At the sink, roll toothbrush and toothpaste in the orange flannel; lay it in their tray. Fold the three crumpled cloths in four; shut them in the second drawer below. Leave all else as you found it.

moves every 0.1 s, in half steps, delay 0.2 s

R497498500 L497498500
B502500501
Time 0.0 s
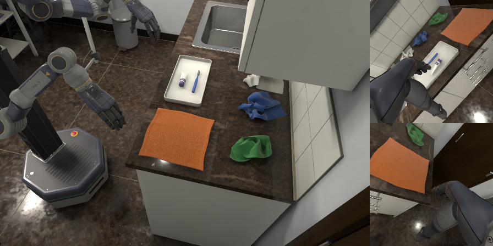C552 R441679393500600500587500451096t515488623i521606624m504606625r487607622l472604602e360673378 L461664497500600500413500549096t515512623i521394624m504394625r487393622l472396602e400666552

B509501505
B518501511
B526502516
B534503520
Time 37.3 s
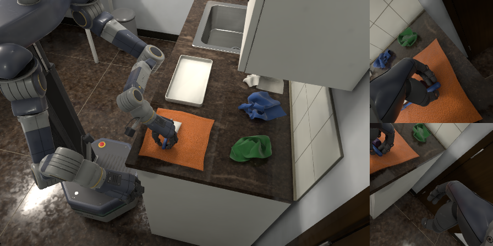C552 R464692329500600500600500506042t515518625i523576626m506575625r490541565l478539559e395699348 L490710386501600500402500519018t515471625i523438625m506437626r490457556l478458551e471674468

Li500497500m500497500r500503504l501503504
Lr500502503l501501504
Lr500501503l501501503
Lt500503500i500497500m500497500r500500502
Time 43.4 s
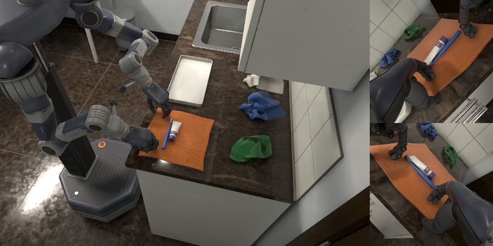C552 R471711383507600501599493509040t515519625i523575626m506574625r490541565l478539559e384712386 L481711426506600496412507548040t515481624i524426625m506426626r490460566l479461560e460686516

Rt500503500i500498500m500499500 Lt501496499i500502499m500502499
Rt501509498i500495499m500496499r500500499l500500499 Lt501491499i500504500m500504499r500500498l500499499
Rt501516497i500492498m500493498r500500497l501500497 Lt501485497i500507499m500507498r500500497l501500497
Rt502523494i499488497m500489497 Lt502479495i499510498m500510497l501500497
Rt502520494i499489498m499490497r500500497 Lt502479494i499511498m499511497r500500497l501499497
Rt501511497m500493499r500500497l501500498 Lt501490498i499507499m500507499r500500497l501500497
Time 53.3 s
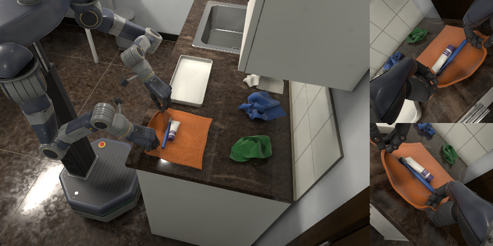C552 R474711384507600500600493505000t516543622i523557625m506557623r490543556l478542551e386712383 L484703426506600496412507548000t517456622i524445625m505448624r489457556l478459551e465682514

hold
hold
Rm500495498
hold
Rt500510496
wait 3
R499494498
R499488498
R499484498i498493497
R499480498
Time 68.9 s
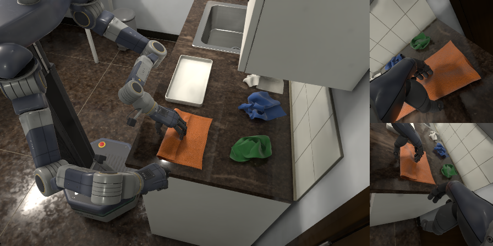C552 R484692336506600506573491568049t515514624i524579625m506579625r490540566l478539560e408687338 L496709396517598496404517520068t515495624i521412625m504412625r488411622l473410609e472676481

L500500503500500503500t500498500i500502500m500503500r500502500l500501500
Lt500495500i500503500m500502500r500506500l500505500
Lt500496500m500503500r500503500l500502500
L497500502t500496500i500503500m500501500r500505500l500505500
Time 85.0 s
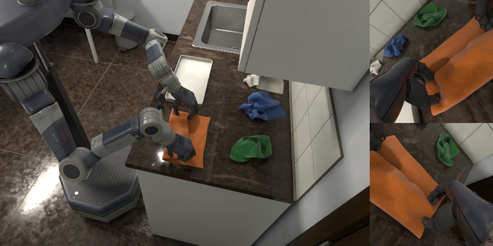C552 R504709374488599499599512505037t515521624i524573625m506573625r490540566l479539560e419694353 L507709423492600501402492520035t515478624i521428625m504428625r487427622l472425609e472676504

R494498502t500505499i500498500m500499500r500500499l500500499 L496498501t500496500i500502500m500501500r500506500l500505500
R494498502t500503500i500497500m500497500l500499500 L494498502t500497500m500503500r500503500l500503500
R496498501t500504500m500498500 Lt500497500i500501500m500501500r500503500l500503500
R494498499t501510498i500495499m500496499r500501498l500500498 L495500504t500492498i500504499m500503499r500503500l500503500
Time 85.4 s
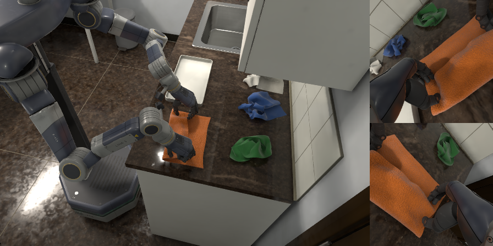C552 R503709374488599499599512505036t515522624i524573625m506573625r490540566l479539559e419694353 L507709423492600501402492520034t515478624i521428625m504428625r487430622l472428609e472676504

R493498500t501517496i499492498m500493498r500500497 Lt501485496i500508498m500504499l500503500
Rt501515496i499492498m500492498r500500497l501500497 L496498501t501485496i500508498r500503500l500502500
R496498501t501510497i499494499m500494499r500500497l501501497 L496498501t501490497i500506499m500504499l500502500
R496498501t500506499i500496500m500496500r500500497 L494498502t500495499i500504500m500503500r500503500l500503500
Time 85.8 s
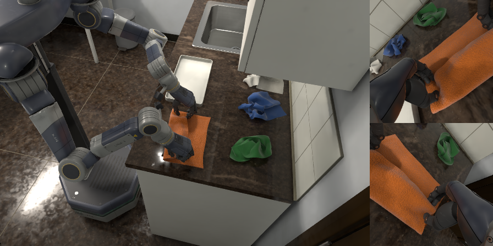C552 R502709374488599499599512505020t516533623i523567624m506568624r490540564l479539558e419694353 L506709424492600501402492520021t515468623i521433624m504432624r487434622l472432609e472677504

R496498501i500497500m500497500r500500497l500500498 L494498502t500497500i500503500m500503500r500503500l500503500
R494498499t500504499i500496499m500496499r500500497l500500498 Lt500497500i500503500l500503500
R493500500t500505499i500495499m500496499l500500498 L496500501t500497500i500503500m500503500r500503500l500503500
Rm500496499r500501497l500501498 L494500502t500497500i500503500m500503500r500503500l500503500
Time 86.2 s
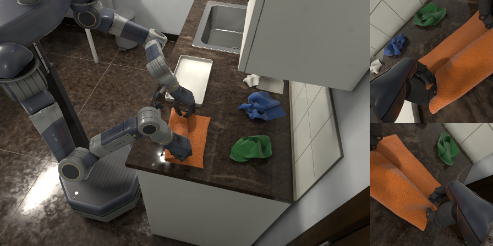C552 R502709374488599499599512505004t516542621i523561624m506562623r490540560l479540555e418695353 L506709424492600501402492520005t516458620i521440623m504436624r487437622l472435609e471677504

R496498501i500495499l500501498 L494498502t500497499i500503499m500504499r500503500l500503500
R496498501t500506498i499494499m500496499 L494498502t500497499i500503499r500503500l500503500
R494498502t500507498r499501499l500501499 Lt500496499i500503499m500503500r500503500
R494498502m500496499 L496498501t500497499
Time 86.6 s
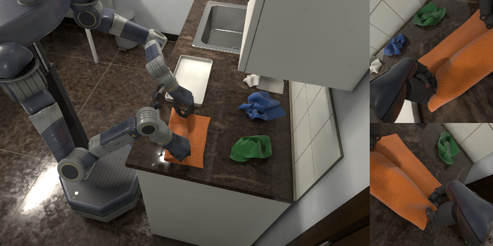C552 R501709374488599499599512505002t516542621i523560624m506560623r491541557l479540552e418695353 L505709424493600501402492520000t516455620i521443623m504439624r487440622l472438609e471677504

R496498501t500508497i499494498m499496499r499502499 L494498502i500503499l500501500
Ri499493498m499495499 Lt501497499i500504499m500502500r500501500l500502500
R496500501t500508497
Rm500495498 Lt501496499r500501500
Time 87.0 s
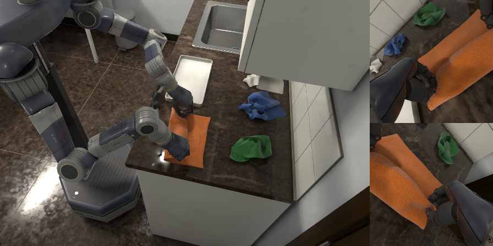C552 R500709374488599499599512505002t516542622i523559625m506559624r490542556l478541551e417695353 L504709424493600501402492520000t516454620i521443623m504442624r487443622l472441609e471677504

R498498501t501509497 Li499505499r500501500l500501500
Ri499493498m500495498 Lt500495499m500501500r500502500
Ll500501500
Rt500510496 Li500506498m500502499l500502500
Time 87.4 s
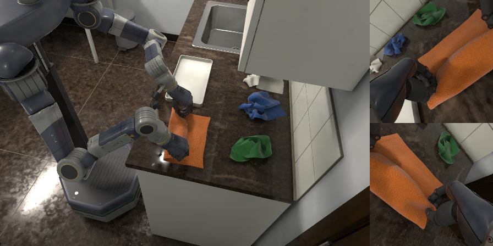C552 R500709374488599499599512505001t516542622i523559625m506558624r490543556l478541551e417695353 L504709424492600501402492520000t516454620i521444624m504444624r487444622l472442609e471677504

Ri499492497m500495498 Lt501494498m500502500r500501500
Lr500501500
hold
Li499507498r500501500l501501500
Lt501494497m500502499r500501500
hold
Lt501493497r500501500l500501500
hold
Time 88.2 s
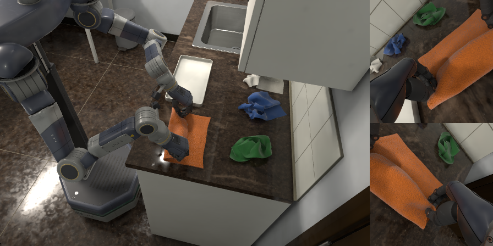C552 R500709374488599499599512505001t516542622i523558625m506558624r490543556l478541551e417695353 L504709424492600501402492520000t515453621i520444624m504446624r487448622l473446609e471677504

hold
R497496500 L498496501
R496492501 L498492501
R496488501 L496488501
R497486502 L496484501i500507498
R497484502 L496482501
R496482501 L496482501t500505504i500503501m500502502r500505500l500505500
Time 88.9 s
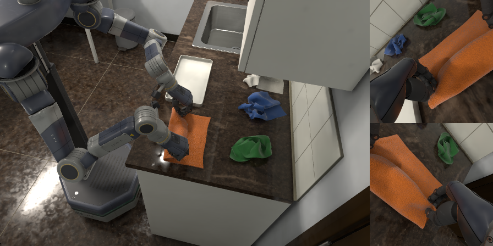C552 R500707374488599499599512505001t516542622i523558625m506558624r490543556l478541551e417695353 L504708424492600501402492520000t515453621i520444624m504446624r487448622l473446609e471677504

R493482500 L494482502
R490484503 L491482502t500502502i500505500m500503501
R485484504 L488480504t500498500i500503499m500501500r500498500l500497500e507488500
R485484504 L485480504t501491497i500506498m500502499
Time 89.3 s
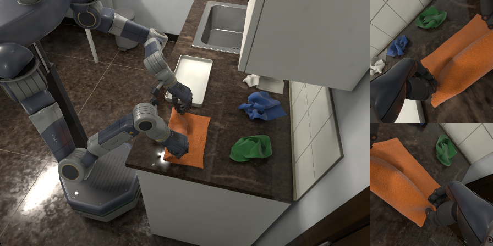C552 R499704374488599499599512505001t516542622i523558625m506558624r490543556l478541551e419694352 L503704424493600501402492520000t515457624i521445626m504447625r487451622l472450610e472676504

R491490502 L490488503t500495498i500504498m500501499l500497500
Li500504499
hold
hold
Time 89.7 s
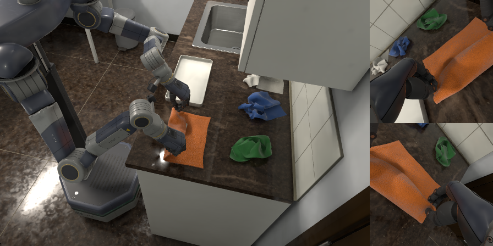C552 R497701374488599499599512505001t516542622i523558625m506558624r490543556l478541551e419694352 L501700424493600501402493520000t515456624i521447626m504449625r487450622l472447609e473674504

R496496501 L498498501
R492492503 L500498500499502498500t501498499i499502499m500499500r500498500l500499500
R488488504 L502496499499504498500t500504500i500497499m500495500r500494500l500494500
R486488505 L502498499500504497500t500505500
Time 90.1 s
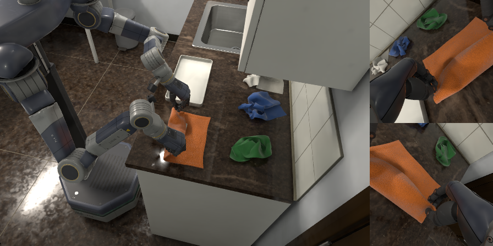C552 R497701374488599499599512505001t516542622i523558625m506558624r490543556l478541551e419694352 L501700425492600501402492520000t515457624i521447626m504449625r487450622l472447609e473674504

R485488504 L503496498500504497500t500511500i500489500m500490500r501492499l500490500
R485490504 L503496498500504497500t500505500i500495500m500496500r500496500l500496500
R482492503500500497500 L505496496498504497500t500509500i500491500m500492500r500491500l500492500
R481494505500500493500 L505496496498506497500t500505500i500497500m500496500r500495500l500495500
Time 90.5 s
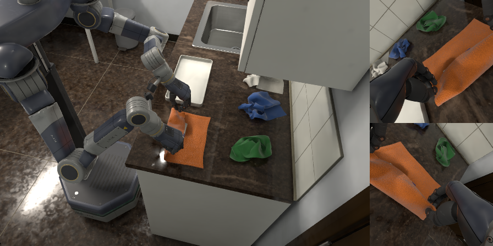C552 R494699375488599499599512505001t516542622i523558625m506558624r490543556l478541551e419694352 L502700424494600501403494523004t515463624i521443625m504443625r487443622l472441609e474674504

R476494505502500489500 L503496498500506497500t500508500i500493500m500492500r500492500l500492500
R475494504502500486500 L503496498500506497500t500504500i500497500m500496500r500496500l500496500
R476496505500500487500 L505496496499506496500t500506500i500494500m500494500r500493500l500494500
R476498505500500493500 L505496496r500496500
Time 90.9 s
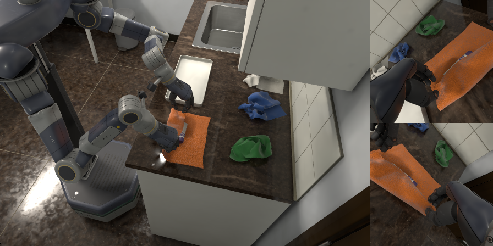C552 R490698376493600500600507505001t516542622i523558625m506558624r490543556l478541551e415696353 L504699423496600501404496527021t515471624i521435625m504435625r487435622l472433609e474673504

R478498504499500496500 L503496498499504498500t500506500i500494500m500494500r500494500l500494500
R479500506 L503496498499506498500
R479502506 L503498498500504497500t501506500i500494500m500495500r500495500l500495500
R481504505 L502498499500502497500r500496500
